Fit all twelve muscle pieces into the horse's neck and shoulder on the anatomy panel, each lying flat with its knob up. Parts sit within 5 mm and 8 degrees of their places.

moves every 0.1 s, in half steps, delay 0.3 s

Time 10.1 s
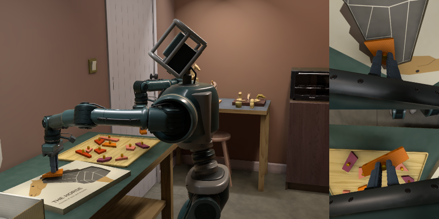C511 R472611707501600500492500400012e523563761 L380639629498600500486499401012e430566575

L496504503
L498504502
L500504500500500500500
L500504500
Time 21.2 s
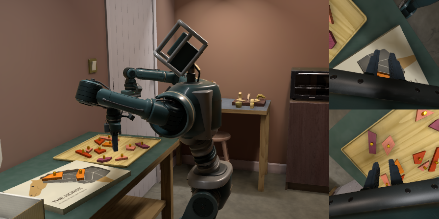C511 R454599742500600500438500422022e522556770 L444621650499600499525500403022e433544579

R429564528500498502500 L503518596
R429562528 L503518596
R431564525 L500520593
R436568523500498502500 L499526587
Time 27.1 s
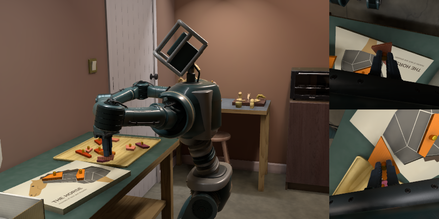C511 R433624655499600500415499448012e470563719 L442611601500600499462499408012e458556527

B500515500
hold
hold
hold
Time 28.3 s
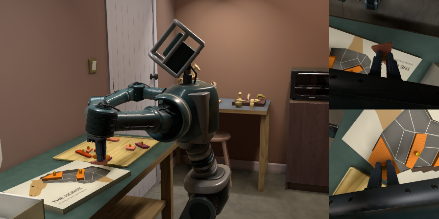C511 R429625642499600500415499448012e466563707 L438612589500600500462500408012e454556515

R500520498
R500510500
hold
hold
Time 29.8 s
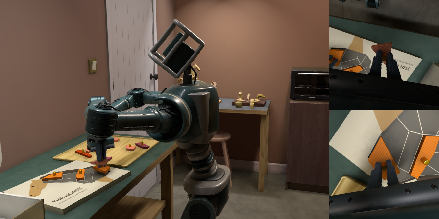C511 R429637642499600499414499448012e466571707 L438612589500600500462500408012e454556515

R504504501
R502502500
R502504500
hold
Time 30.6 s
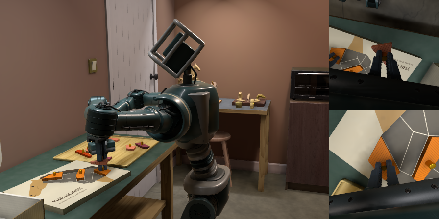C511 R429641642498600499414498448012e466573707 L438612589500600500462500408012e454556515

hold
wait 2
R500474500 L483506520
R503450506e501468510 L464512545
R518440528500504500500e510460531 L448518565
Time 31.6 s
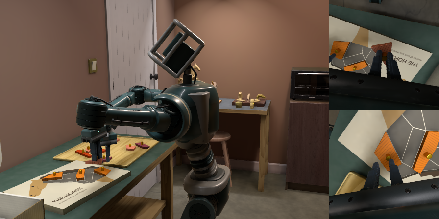C511 R433632646498600500413499450022e467568711 L430615599500600499462500408012e446552524

R559480579500508500500 L432522584502500502500e458498590
R559480579502506498500 L432522584
R559480579502506498500 L430522584
R557480577500506498500 L432524582
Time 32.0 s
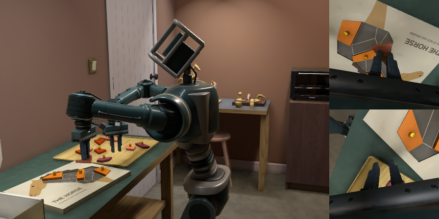C511 R445625662498600499411498454022e476563728 L415620618500600499462499408012e433550543

R559480577500508498500 L436530579
R559480577500508498500e588488557 L453536559501500504500
R557480577502506498500 L474540532
R559480577502506498500 L487528510502500502500
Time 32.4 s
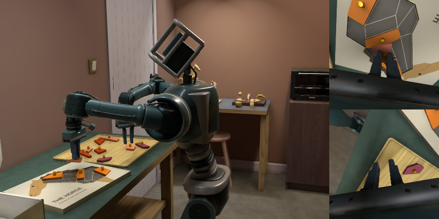C511 R458621680499600499409499459022e492561744 L401625636500600500462500408012e426553564

R559480577500506500500 L494514501
R559480577500506500500
R556480575502506498500
R547484562502506498500 L500500500
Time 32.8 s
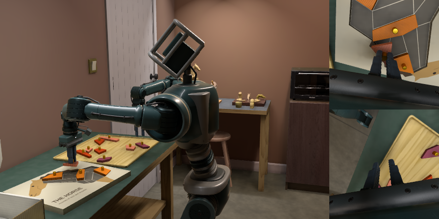C511 R469617694499600500407499463022e513560756 L396632642499600500462500408012e424559574

R535488548500504498500
R518492526
hold
hold
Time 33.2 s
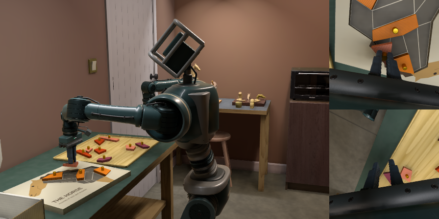C511 R481613710499600500405499467022e536562761 L396633642499600500462500408012e424559574

hold
L502510500507500505500
L502522502514500512500
L502524500513500510500
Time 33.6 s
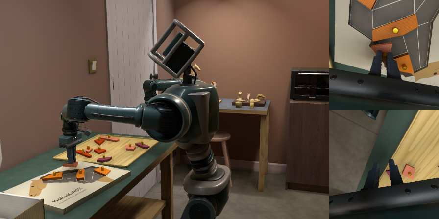C511 R483612713500600499405500468022e541563761 L396633642499600500462500408012e424559574

L502520498509500507500e502500482
L502516500
L500510500
L502506498
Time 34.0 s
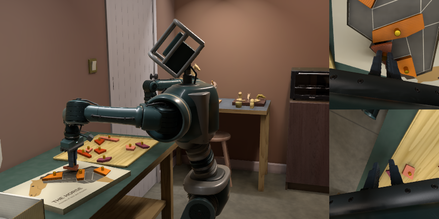C511 R483612713500600499405500468022e541563761 L396637642492599509461505408012e424561570

L503502496
L501502496496500497500
L500504500489500491500
L498508502487500490500
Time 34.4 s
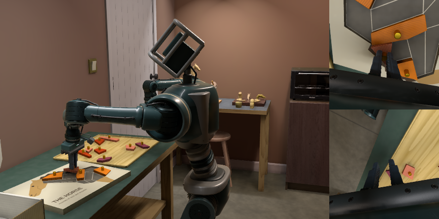C511 R483612713500600499405500468022e541563761 L396639642491599509461505408012e424561569

L499510504489500491500
L498508502
L498504502498500498500
L498504500
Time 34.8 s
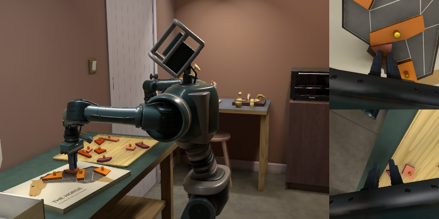C511 R483612713500600499405500468022e541563761 L396640642497600502462501408012e424562573

L500504500
L500504500
L500504500
hold
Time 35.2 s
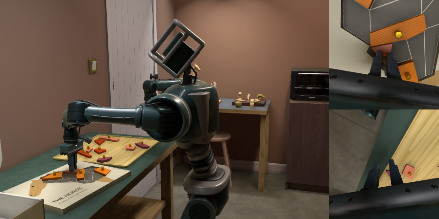C511 R483612713500600499405500468022e541563761 L396642642499600500462499408012e424563576

hold
L500502500500500500510
hold
hold
hold
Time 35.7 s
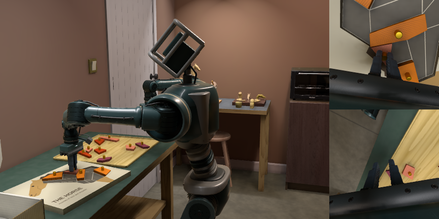C511 R483612713500600499405500468022e541563761 L396642642499600500462500408012e424563576

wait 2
R500486500500496500500 L502474500
R500470500500490500500 L505448493
R500456500500484500500 L521436473
R500448500500482500500 L540440452
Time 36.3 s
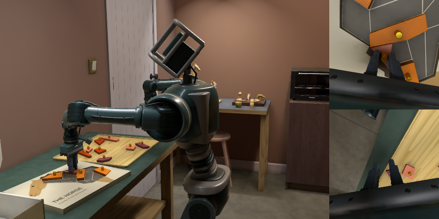C511 R483612713500600499405500468022e541563761 L396642642499600500462500408022e424563576

R500444500500480500500 L552450435500500498500
R500444500502480500500 L559464426
R498446500502480500500e490476497 L562472423e527476416
R498444500500480500500 L562474423e533478415
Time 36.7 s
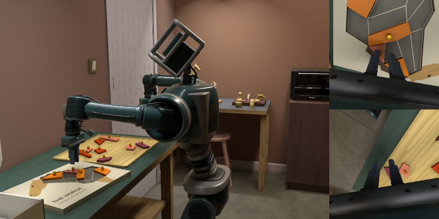C511 R483603713500600499409500458022e540561761 L401630637498600500462500408022e425556567

R500444500500480500500 L562474423e537488416
R500446500500480500500 L562474421e543496414
R498446500500480500500 L562472421499500496500e548500417
R498444500500480500500 L562472423
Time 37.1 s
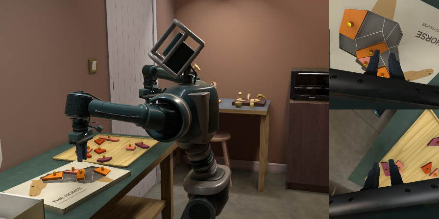C511 R483592713500600500416500446022e538556760 L412623622498600500462500408022e431551548

R498444500500480500500 L562474423
R500446500500482500500 L559474426
R500456500502484500500 L550478437
R500468500502488498500 L538484453
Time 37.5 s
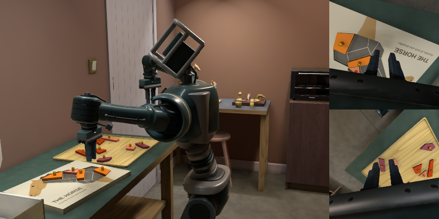C511 R483578713499600500426499432022e536552759 L427617603499600501462500408022e441551530

R498484500500494498500 L521492475
hold
R500500502
hold
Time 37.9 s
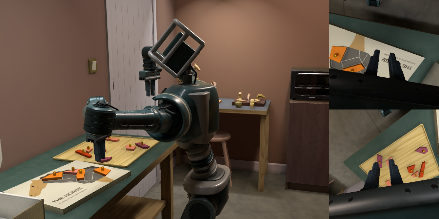C511 R483568713500600501435500424022e532548758 L438612590500600501462500408022e454556516

hold
hold
B500498497
B502494488
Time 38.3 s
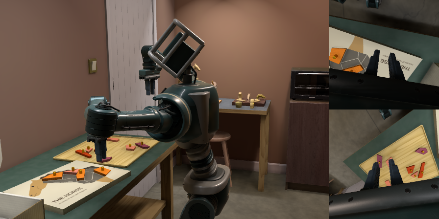C511 R483568713500600500436500423022e532548758 L439611589500600500462500408022e454556515

B503487475
B504480462
B505475452
B507471444
B507467437
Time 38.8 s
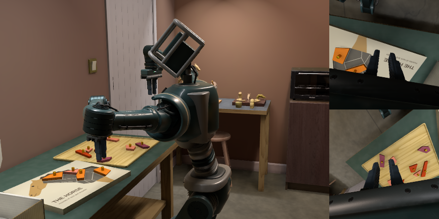C511 R485568716500600500434500425022e537548761 L438612593500600500460500408022e451557521

B507466433
B507466433
B506467436
B506469441
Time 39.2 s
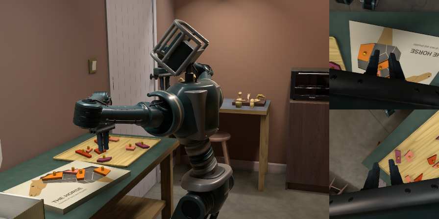C511 R504568736500600500421500438022e562548770 L436612624500600500444500417022e436556548

B505473448
B505479458
B504485470
B502491483
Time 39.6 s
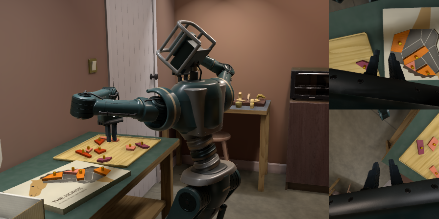C511 R530568755500600500411500455022e592548776 L440612657500600500429500430022e426556583

hold
hold
hold
hold
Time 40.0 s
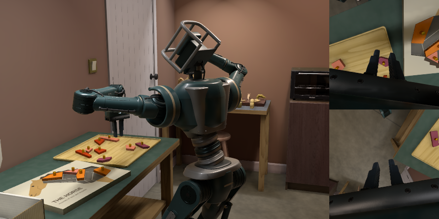C511 R544568762500600500407500464022e608548777 L445611674500600500422500437022e423556601

R500500502
hold
hold
R479516497500504500500 L486504516500498500500
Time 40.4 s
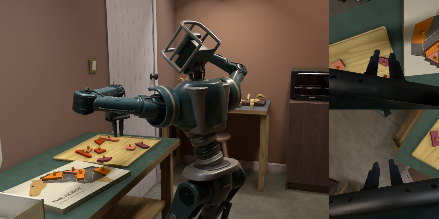C511 R543568761500600500407500464022e608548777 L445612673500600500422500437022e423556601

R459534493500510500500e478488505 L472510532500494500500
R438550490500514500500e465482507 L458516548500492500500
R426560488500518500500 L451518557500490500500
R422564486500518500500 L447518559500490500500
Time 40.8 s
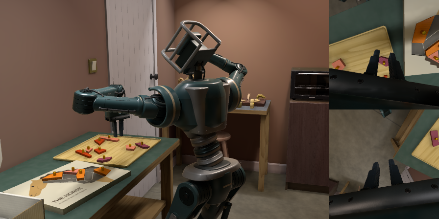C511 R543568761500600500407500464022e607548778 L445612674500600500423500437022e423556602

R422564486500518502500 L448518561500490502500
R422564486500518502500 L448518561500490502500e489490556
R422564486500518502500 L448518561502490502500e492494558
R422564486500520502500 L447518559502490502500e493498555
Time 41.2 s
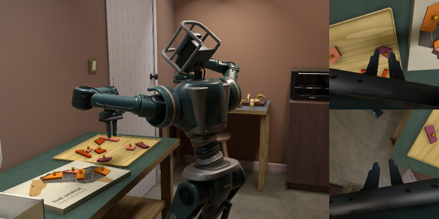C511 R529580759501600500403501475022e595545780 L435615684500600500427500432022e420554612

R420564486500520502500 L448518561502490500500e496498559
R420564486500518502500 L447518559500490500500e498500559
R420564486500518502500e421530498 L448518561500490502500
R420564486500518502500 L448518561500490502500
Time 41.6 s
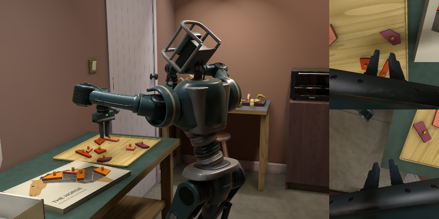C511 R510595756500600500400500491022e579546782 L422619700500600500433500426022e418553625

R420564486500520502500 L448518561500490502500
R422564486500520502500 L447518559502490502500
R422564486500518502500 L447518559502490502500
R422566488500518502500 L447522559500490502500
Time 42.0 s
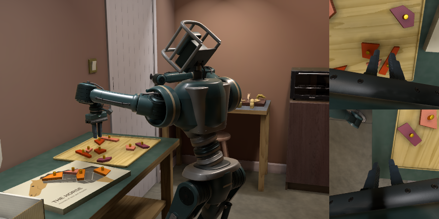C511 R492609753500600500400500504022e561552782 L411624713500600500439499421022e418554639

R430568489500518502500 L453528557500490502500
R452564490500514502500e455528478 L469536538502492500500
R475552495500510502500 L484538516502494500500
R490530497 L494524503
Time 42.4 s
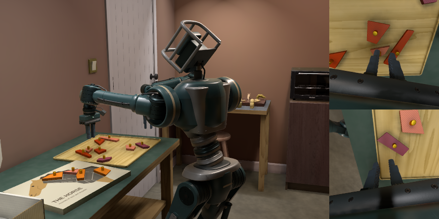C511 R477621751500600500401500517022e545559777 L401627724499600500444499417022e420559655

R498512500 L500508500500500502500
L500502500
hold
L500500500
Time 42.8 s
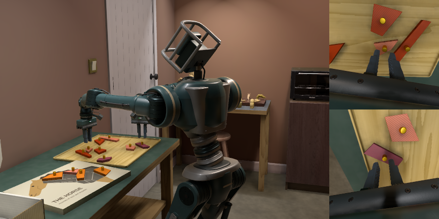C511 R468634749499600500403499526022e538565774 L395635731500600500449500414022e422565662

hold
R500502500 L500500500
R498512498 L500512498
R498524498 L501524496
R498534498 L502534498
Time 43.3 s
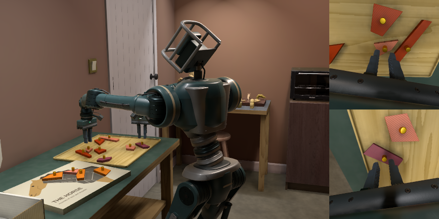C511 R468635749499600500403499526022e538565774 L395635731499600500449500414022e422564662

R500536498 L500538500
R500528498 L500530500
R500516500 L500516500
R500508500 L500506500
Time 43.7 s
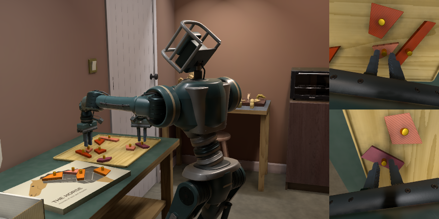C511 R468640749499600500403499526022e537568773 L396641731499600500449500414022e422567662

L500502500
hold
hold
R500500500498500500478 L500500500500500500478
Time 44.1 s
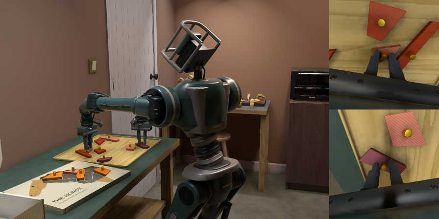C511 R468644749499600500403499526022e537570773 L395644731499600500449500414022e423569663

hold
hold
hold
hold
hold
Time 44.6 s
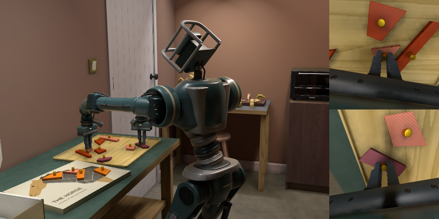C511 R468644749499600499403499526012e537570773 L395644731499600500449500414012e423569663

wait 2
R500484500 L502472500500498500500
R502470500 L508446497500496500500
R506458501502496500500 L533440488500484500500
R512452502500490500500 L564450477500470498500e489450459
R525456505500486500500 L583464471498464498500
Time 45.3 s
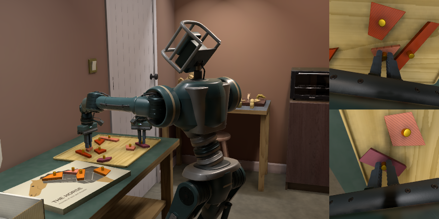C511 R468641749499600499403499526012e537570773 L396640731499600500449500414011e422568663

R539466505500482500500 L591478470498462498500
R545474508500480498500e539478519 L595484469500462498500
R548480510500480498500e539480517 L595486467500462498500
R549484508500482500500 L595486467500464498500
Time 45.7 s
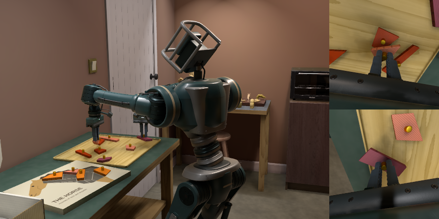C511 R472632749499600500402499518012e540565775 L410631726499600500469500405011e420558655

R551486507500482500500 L595486469500464500500
R550486510500480498500 L595486469500462500500
R550486510500480498500 L591488470500464498500
R549486508500482500500 L575488476500470498500e506478503
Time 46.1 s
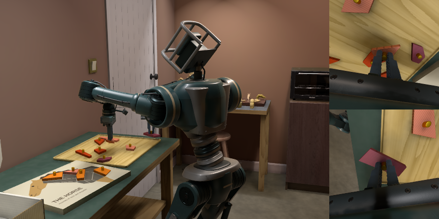C511 R483628751499600500400499503012e550561780 L430627719499600500496500400011e419553648

R552486509500482500500 L556490482498474498500
R552486509500480498500 L529496490498466498500
R549486508500480498500 L510500497500452500500
R547486508500480498500 L500500500500434500500
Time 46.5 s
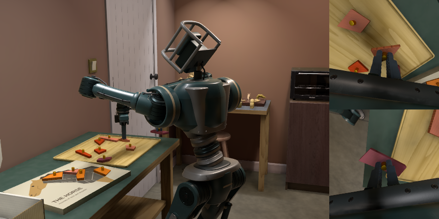C511 R492625753499600500400499490012e560560783 L447625714499600501519501402011e420548646

R550486510500482500500 L500500500500418500500
R552486509500482500500e555490503 L500500500500408500500e504488501
R551486507500480498500 L500500500500406502500
R549486508500480498500 L500500502500408502500
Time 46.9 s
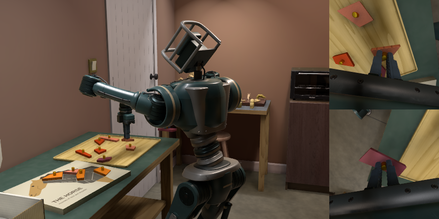C511 R505622755500600500404500474012e571559785 L451624712500600500559500419011e421547647

R550484510500480500500 L500500500500408500500e504488501
R552484509500482500500 L498498500500408500500
R550486510500482498500 L500498500500408500500
R549486508500480498500 L500500500500408500500e506486503
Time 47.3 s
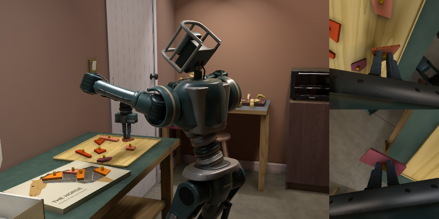C511 R516619757500600500408500460012e583557785 L451625712499600500597501476011e422545648

R549486508500480500500 L500500500500408500500
R550486510500482500500 L500500500500408500500
R550486510500482498500 L500500500500406502500
R549486508500480498500 L500500500500408502500e509482507
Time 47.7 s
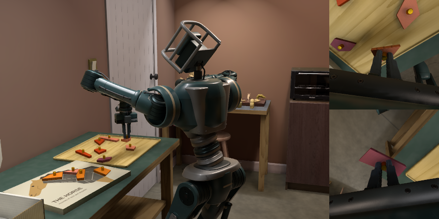C511 R527616758500600500415500447012e596558783 L450624712500600500590500544011e423542648

R549486508500480500500 L500500500500410500500
R541488509500484500500 L500500500500424500500
R529490506500490500500 L500500500500444500500
R514494502500494500500 L500500500500470500500e498504498
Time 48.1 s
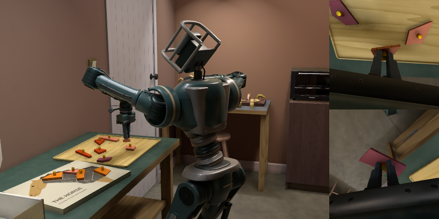C511 R537613760500600500423500436012e609560779 L451625712499600500549500587011e424539649

hold
R500500500
L500498500500500500500
hold
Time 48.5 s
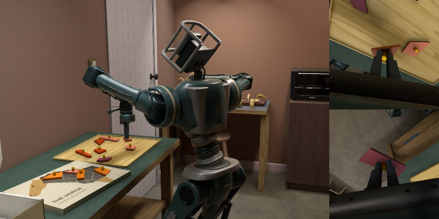C511 R543611761500600500429500429012e617561776 L451625712499600500507500600011e425538649

L500500500 B499503505
B498509514
B496515524
B494520533
B493524541
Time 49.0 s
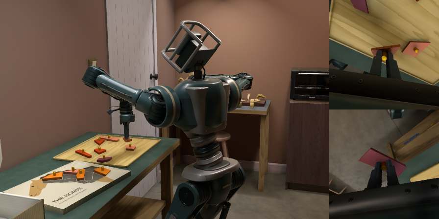C511 R543611761500600500430500429012e616561776 L450624712499600500507500600011e424538648

B491528548
B490532552
B490534555
B489535558
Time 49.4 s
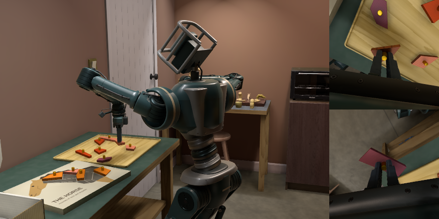C511 R529611753500600500437500423012e600561775 L441625695499600500497500600011e422538629

B489534558
R502500500 B490533556
B490531552
B491528547
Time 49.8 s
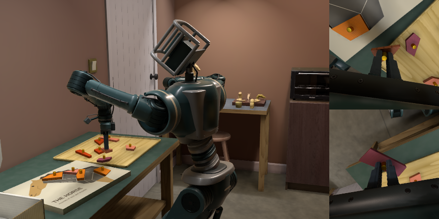C511 R506611736500600500450500413012e573561769 L429625664499600500481500598011e421538596

B493524541
B495519532
B496514523
B497508514
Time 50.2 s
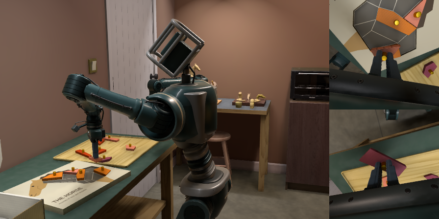C511 R487611716500600500465500406012e548561759 L423625633499600500465500594011e426538564

hold
hold
hold
hold
